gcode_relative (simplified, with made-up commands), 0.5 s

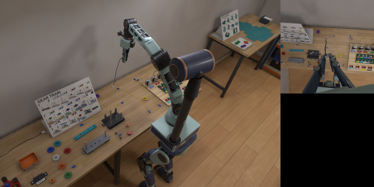R 532 58 448, 8 3 -100, 34 -94 -1, 16. Base. Camera -437 882 1384, 48 -52 -71, -66 -75 9

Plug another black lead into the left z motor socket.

G91 G1 X-69.0 Y-9.8 Z-34.2 A-3.4 B9.0 C14.1 S0.0
